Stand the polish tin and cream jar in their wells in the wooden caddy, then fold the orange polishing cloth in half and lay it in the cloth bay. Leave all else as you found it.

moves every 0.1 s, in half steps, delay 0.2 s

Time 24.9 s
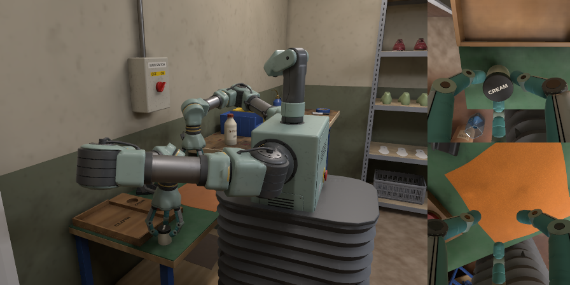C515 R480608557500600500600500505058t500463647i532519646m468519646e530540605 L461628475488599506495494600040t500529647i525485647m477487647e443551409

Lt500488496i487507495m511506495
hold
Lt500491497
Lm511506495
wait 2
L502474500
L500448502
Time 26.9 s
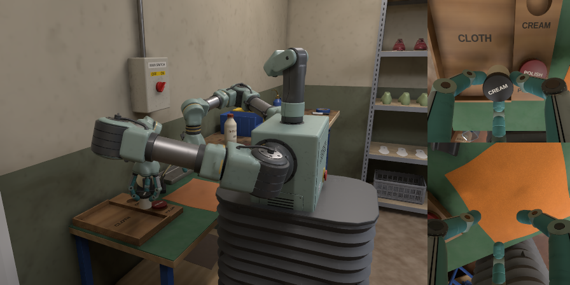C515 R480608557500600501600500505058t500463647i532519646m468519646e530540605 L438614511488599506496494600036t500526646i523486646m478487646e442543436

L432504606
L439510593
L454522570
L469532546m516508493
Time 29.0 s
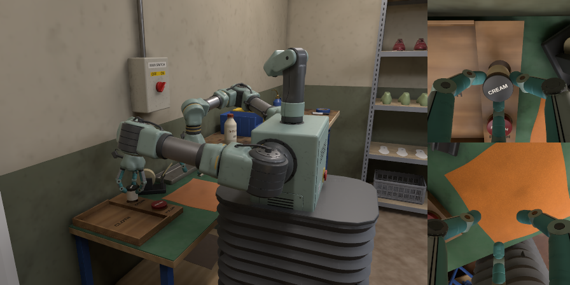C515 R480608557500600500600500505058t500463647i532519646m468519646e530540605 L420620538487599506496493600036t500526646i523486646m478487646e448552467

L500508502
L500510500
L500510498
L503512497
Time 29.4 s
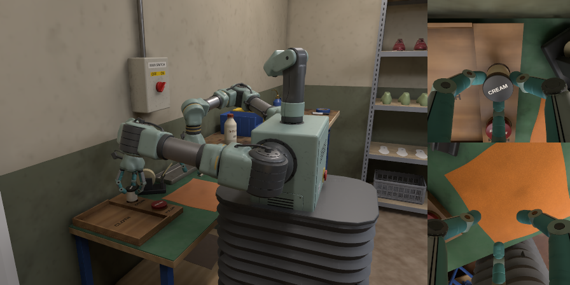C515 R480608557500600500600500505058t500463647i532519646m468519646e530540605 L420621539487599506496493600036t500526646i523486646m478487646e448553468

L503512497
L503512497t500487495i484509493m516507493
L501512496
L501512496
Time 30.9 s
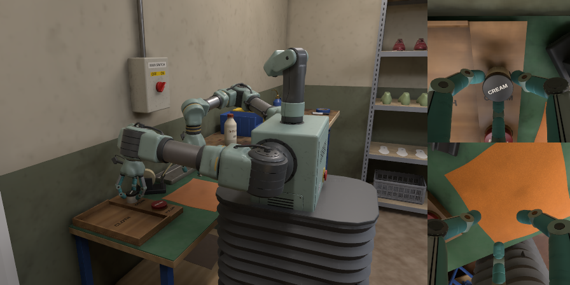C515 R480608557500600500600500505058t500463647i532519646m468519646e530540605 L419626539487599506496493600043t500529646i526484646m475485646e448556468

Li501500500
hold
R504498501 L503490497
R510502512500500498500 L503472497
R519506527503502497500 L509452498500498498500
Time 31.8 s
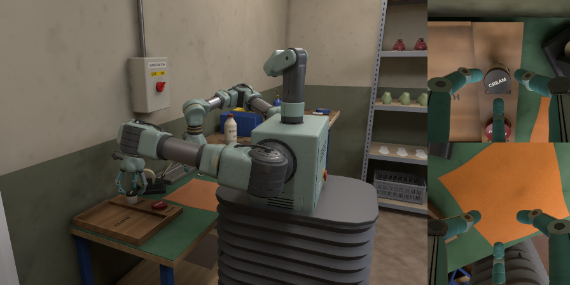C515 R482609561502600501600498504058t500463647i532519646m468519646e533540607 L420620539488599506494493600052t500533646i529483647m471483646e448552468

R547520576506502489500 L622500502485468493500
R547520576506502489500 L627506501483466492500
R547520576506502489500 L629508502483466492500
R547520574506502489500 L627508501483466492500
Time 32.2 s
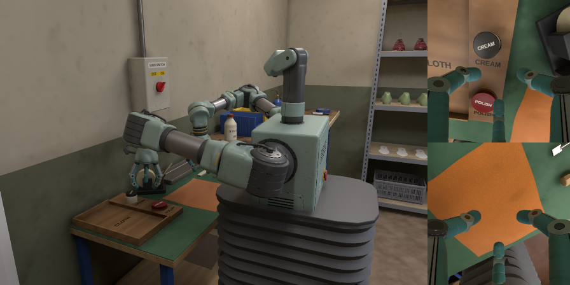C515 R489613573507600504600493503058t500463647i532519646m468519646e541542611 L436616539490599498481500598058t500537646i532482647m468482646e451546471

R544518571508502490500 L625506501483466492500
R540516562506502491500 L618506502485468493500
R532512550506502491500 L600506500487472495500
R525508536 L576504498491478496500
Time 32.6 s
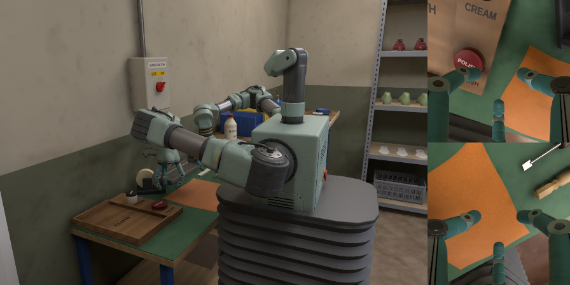C515 R497616585513599507599487501058t500463647i532519646m468519646e549543614 L456617540496599487462510592058t500537646i532482647m468482646e455546478

R514504521 L548502498
R507500508502500498500
hold
hold
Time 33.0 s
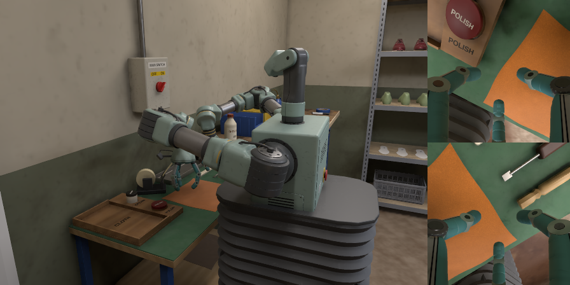C515 R501618593517598509599483500058t500463647i532519646m468519646e554544615 L471618540500598481450517585058t500537646i532482647m468481646e458547483

hold
R502496498
hold
R497510497 L498510498
R491530494500498500500 L497530497498498500500
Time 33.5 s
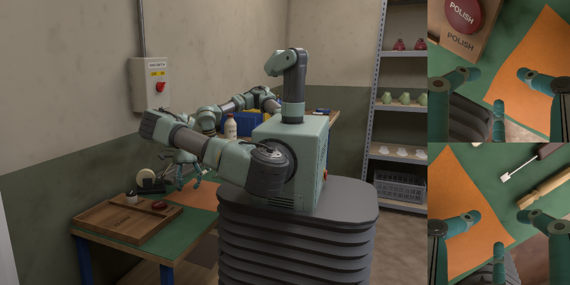C515 R501618593517598510598483500058t500463647i532519646m468519646e554544615 L472618540501598480450517585058t500537646i532482647m468481646e458547483

R487548493500496500500e468520495 L496548499
R489558495 L498558500
R493558496 L500558498
R499552496 L501554496
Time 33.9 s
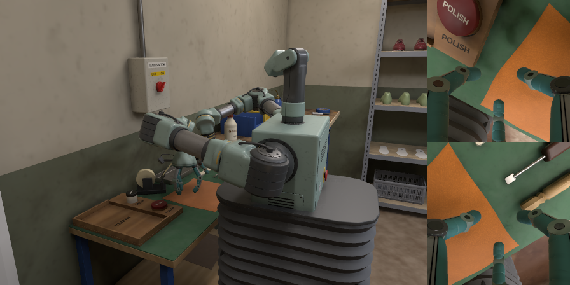C515 R500625593517598510598482502058t500463647i532519646m468519646e551547615 L471625540501598479449518584058t500537646i532482647m468481646e458551484

R501538496 L501538496
L501522496
R500506498
hold
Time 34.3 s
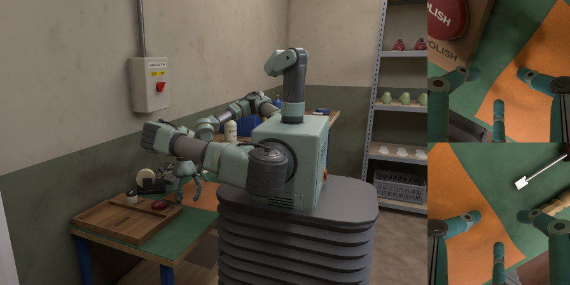C515 R499632593517598510598482502058t500463647i532519646m468519646e549550615 L471632540501598479449518584058t500537646i532482647m468481646e458556485

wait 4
R501496494
hold
hold
hold
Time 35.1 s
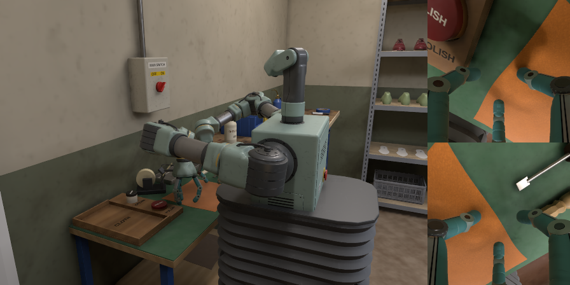C515 R499633593517598510598483502058t500463647i532519646m468519646e549551615 L471633540501598479449518584058t500537646i532482647m468481646e458557485

hold
R500500498
R500502498500500498500 L502500498502500502500
hold
R502502498 L503502497
R502502498 L501502496
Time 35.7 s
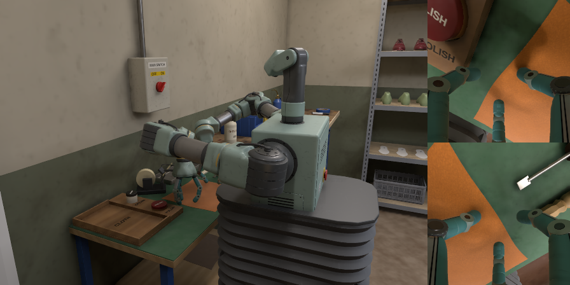C515 R499633592517598510598482502058t500463647i532519646m468519646e548551615 L471633540501598480449518584058t500537646i532482647m468481646e458557485

R502502498 L501502496
R507502497 L506502493
R514502493 L512502490t500499500
R519502490 L517502487
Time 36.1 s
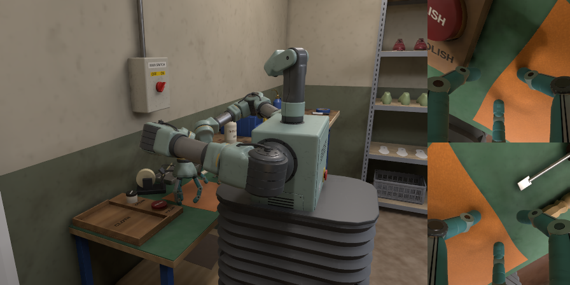C515 R499634592518598510598482502058t500463647i532519646m468519646e548551615 L471633540500598480449517584058t500537646i532482647m468481646e458557485

R523500487500500500500t500501500m501500500 L523500487500500500500i499500500m501500500
R526500485t500504499i496498499m503498499 L524500485i496502499m503502499
R526500485t500507498i493496498m507496498 L524500485t500499500i499500500m500500501
R519498488502498500500t500508498i491495498m508495498 L519500488500500502500t500495500i498501500m502501500
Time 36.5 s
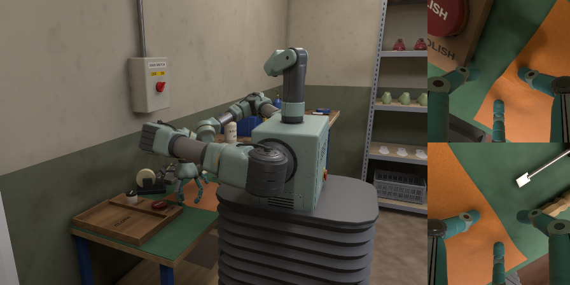C515 R501634592517598510599483502059t500462647i532519646m468519646e550551616 L472633539500598481449516584059t500539646i532482647m468481646e457557484

R510498490t500506499m507496499 L516500493t500497500i497501500m502501500
R504498491503500503500t500497502i503501502m497501502 L511500496502500502500t500499500i500500501m501500500
R502500492t500497502i502501502m497501502 L509502498502500502500t500495500i496502500m504502500
R502500492503500505500t500502500i497498500m502499500 L506502499501500504500i496503500
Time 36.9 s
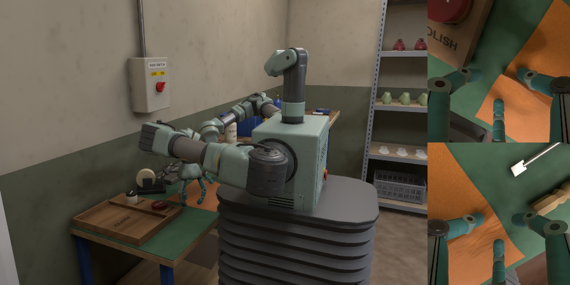C515 R504634590516598511599483502042t500469645i524514645m476514644e552552616 L475633538499598481449516584054t500536647i529483646m470483646e457556483

R502500492t500506499i492495498m508496498 L508502500501500504500t500494500i495503500m504503500
R504500491503500505500t500506498i491495497m509495497 L509502498501502504500t500495500i496503500m504502500
R504500493t500506499m507496498 L509500498t500493500i496503500m504502500
R502500492503500505500t500497501i503502502m497502502 L509500498502500502500i495503500m504502500
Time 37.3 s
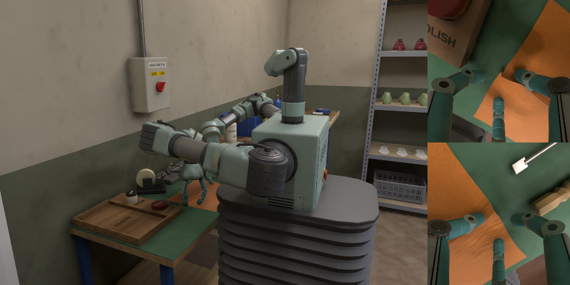C515 R504634589514598512599485502039t500470646i522513645m477513645e552552616 L476634538496598482448513584046t500533647i525485647m473484646e457556484

R502498492t500502502i501500503m499500503 L507500497502500502500t500493500i495502500m504502500
R502498492t500507501m500500502 L506502499502500502500t500494500i495502500m504502500
R502498492502500502500t500508501i497498501m503498501 L506500499t500494500i495503500m504503500
R502500492t500504500i496498500m504498500 L506500499t500494499i496503500m504503500
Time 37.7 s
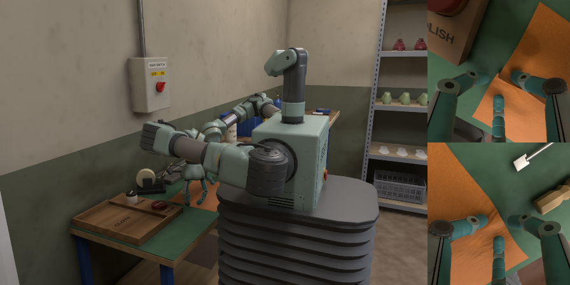C515 R504635588512598514599488502033t500474645i520512646m479512646e552552617 L477634538494598483448512585035t500527647i520488647m478487646e458556484

R504500493t500505500i495498500m504498500 L506500499t500493499i496503500m504503500
R504500493t500505500i495497500m504497500 L506500499t500494499i496502500m504502500
R504500493500500500500i496498500m504497500 L506500499502500502500t500495500m504502500
Rt500501499i498499499m502499499 Lt500495500m504502500
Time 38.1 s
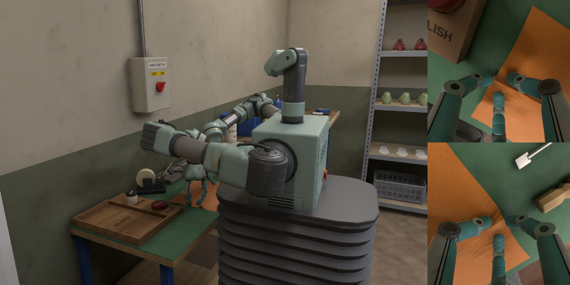C515 R504635587511598514599489502023t500480646i516509647m483510647e552552617 L478634539494598484448511585023t500521647i515491647m482490646e458556485

R503500495t500505498i494496497m506497497 Lt500497499i495503498m504502499
Rt500508497i490494495m510495495 L503500497500500500500t500493497i491506495m508504496
Rt500508497 Lt500492496i489507494m509505495
Ri495497498m505497498 L500498498
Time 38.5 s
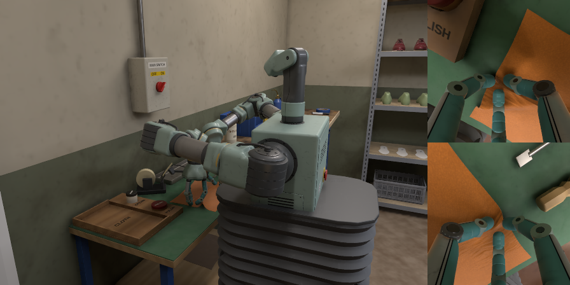C515 R504635587511598514599489502014t500484646i512507646m487507646e552552617 L478634539493598484448510585014t500516647i512493647m487492646e458556485

R500498498t500501500i499500500m500500501
Rt500500501i501501501m498501502 Li496503498
Rm498500501
Rt500502500i499499500m501499500 Lt500494497i493505496m506504497
R501496496t500503499i497498499m502498499 L502496498t500493497i492505495m507504496
hold
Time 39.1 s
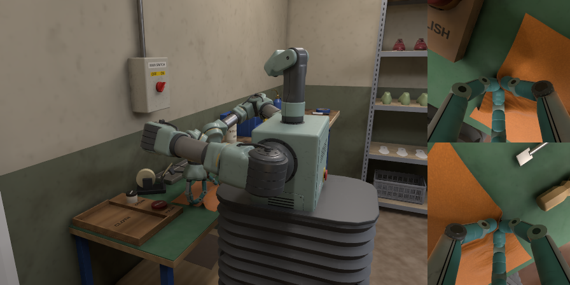C515 R504635587511598514599489502003t500489646i507504645m493505644e552553616 L479635539493598484448510585001t500512645i505497643m494496643e458556485

R499496496t500503499i497498499m503497499 L502496500i492505495
Rm502498499 L502496500t500493497m507504496
R499498496
Rm502498499 L502496498
R499498494 Lt500492497m507505496
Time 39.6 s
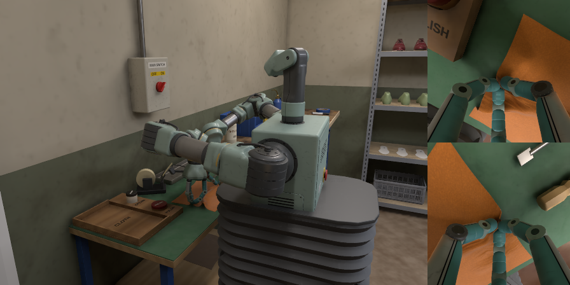C515 R504635586511598514599489502002t500489646i506504645m493505645e551552616 L479634539493598484448510585001t500511645i505496644m494496643e459556485

L502496500i491506495
R499494494t500504499 L502496500t500492496
R501492496 L502492500m508505495
R501486496i497498498 L502488498
R500478498i496497498m503497498 L502478498
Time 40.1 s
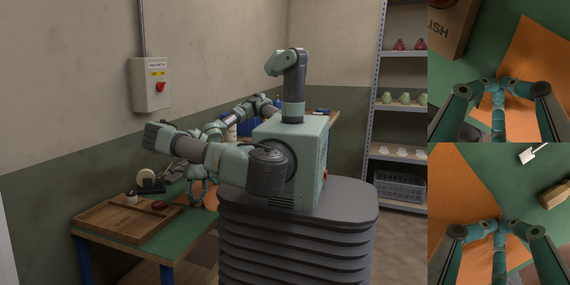C515 R504635586511598514599489502002t500489646i507504645m494505645e551552616 L479634540493598484448510585001t500511645i504496644m493495644e459556486

R500468498t500504498 L503468497
R500460498 L501460496
R503456497 L501456496
R503462497 L501462496
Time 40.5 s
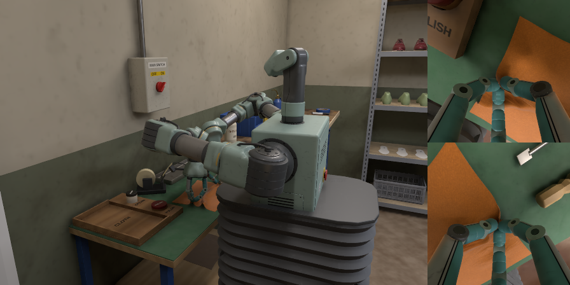C515 R504631586511598514599489502002t500490646i506504645m493505645e552550616 L479631540493598484448510585001t500511645i504496644m493496644e459553486

hold
R500488498
R500494498
hold
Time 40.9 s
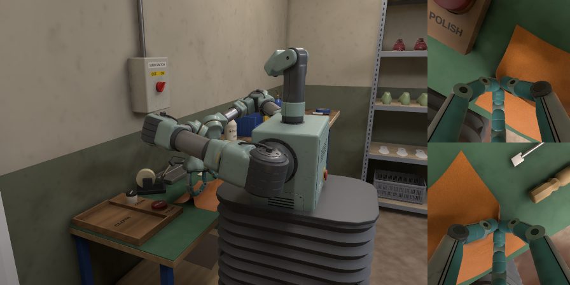C515 R504626586511598514599489502002t500490646i506504645m493505645e552548616 L479626540493598484448510585001t500511645i504496644m493496644e459550485

hold
hold
R501474494500502502500 L498476498500502500500
R502450492500504502500 L493454496500506500500
R501420488499508504500 L485422495502508500500
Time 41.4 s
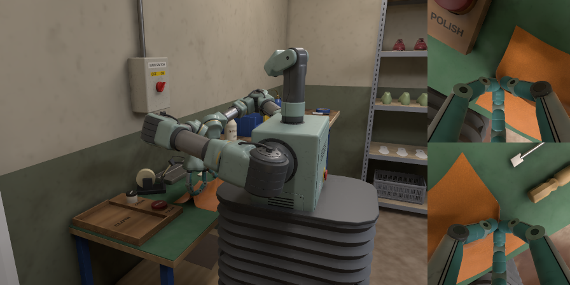C515 R504626586511598514599489502001t500490646i506504645m494505645e552548616 L479626540493598484448510585001t500511645i504496644m493496644e459550485

R498400481501514504500 L479402493502514498500
R494396472501522506500 L460396495504522499500
R487406464500532508500 L441406497506532499500
R481428457500538510500 L426430500508540500500
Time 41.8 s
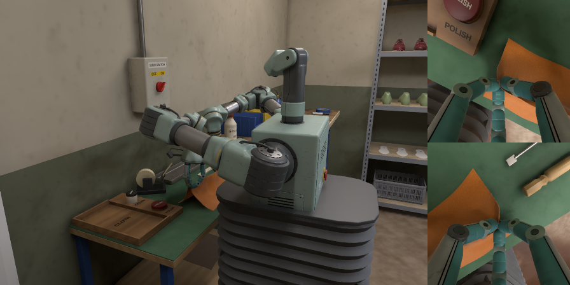C515 R504616585510599513600491498001t500490646i506504645m494505644e554543615 L477616540492599485452510587001t500511645i504496644m493496644e459543483

R475452454497544512500 L417452504508544502500
R472470451497546512500 L412472507508546502500
R470484448497546514500 L412484509507548504500
R469492446497546514500e458502487 L416492510507548504500
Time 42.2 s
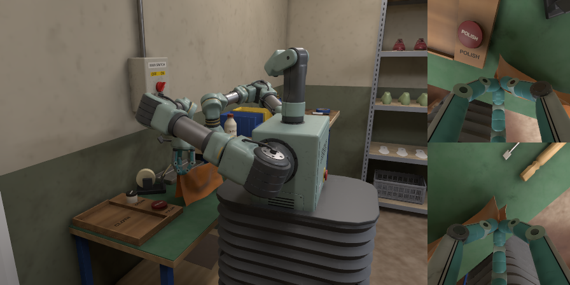C515 R500603577506599511597497475001t500490646i506504645m494505644e551537613 L464603540490599491473506596000t500511645i504496644m493496644e458534476

R467498444495546511500e454504486 L418496511507548506500
R466502441495546511500 L420500511505548505500
R462504438494548511500 L422504511505548507500
R459506436494548511500 L424508512505548507500
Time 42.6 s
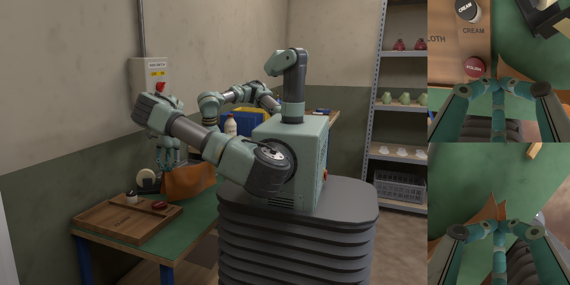C515 R495602569502600508587502451001t500490646i506504645m494505644e544538611 L450602543487599498499502600000t500511645i504496644m493496644e456535473

R457508433494548511500 L428508511506548510500
R454510430494546511500 L430510509506548510500
R452512428494546511500 L435512508504548511500
R449514425492548510500 L437514507504548511500
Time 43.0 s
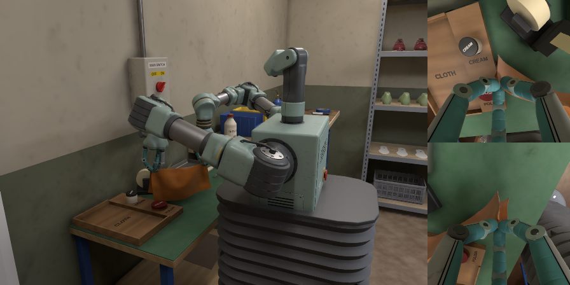C515 R488603560498600506573505432001t500490646i506504645m494505644e537539608 L439603545484599504523500597000t500511645i504496644m493496643e455537473

R447516425492548510500 L441516507504548511500
R444518420490548510500 L442518504503546513500
R440520417490546510500 L445520500503546513500
R434520412490546508500 L444522492503546513500
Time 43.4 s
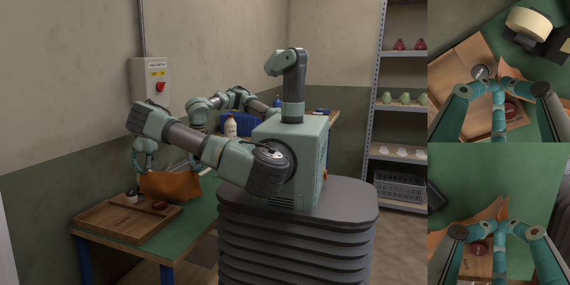C515 R480605549494600503552505415001t500490646i506504645m494505644e526543603 L428605547480597511548500588000t500511645i504496644m493496643e453540472

R430522407490544508500 L446522484501544513500
R428524400492542507500m502497499 L447526470499540512500
R429528396493536505500 L446526459498534510500
R431530397495530503500 L449530446496528507500
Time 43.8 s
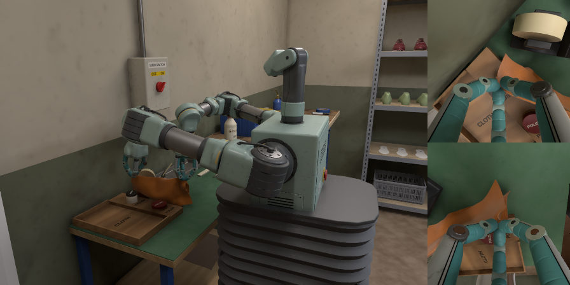C515 R469609535490599499528502404001t500490646i506504645m494505644e513549594 L419609547477596518569503572000t500511645i504496644m493496643e450544469

R435534397496524501500 L451534436497522505500
R440538401498516502500 L452538428497516505500
R447542404500510500500 L454540422497512503500
R452542410500506500500 L457542419
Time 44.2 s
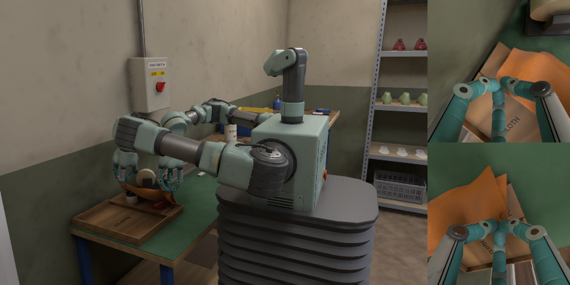C515 R456615517488599498509499400001t500489646i506504645m494505645e497555576 L409615539476595520581508558000t500511645i504496644m493496643e445549459

R455540414 L458540419
R460534422500502502500 L462534424
R465528429 L466528431
R467522435 L469522436
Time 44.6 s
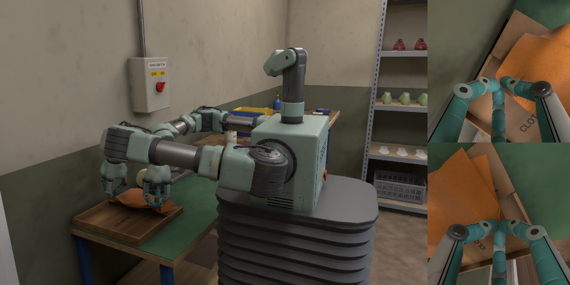C515 R447622502489599499505499400001t500489646i506504645m494505645e489560561 L401622526476595520583510555000t500511645i504496644m493496643e442553448

R471518438 L471516438
R471514438 L471514438
R471512438 L473512439
R474510443 L474512443
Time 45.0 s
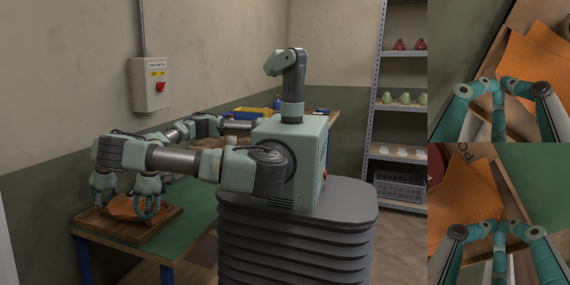C515 R442626493488599499505500400001t500489646i506504645m494505645e486563553 L396626516476595520583510555000t500511645i504496644m493496643e441554442

R478510450 L478510450
R487506468 L487506466
R493502484 L494500482
hold
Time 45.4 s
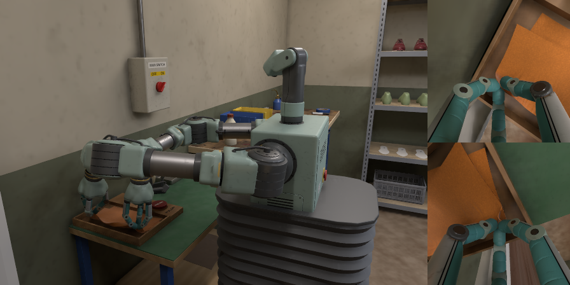C515 R437628483488599499505500400001t500489646i506504645m494505645e484564541 L391629507476595520583510555000t500511645i504496644m493496643e440556435

hold
hold
hold
hold
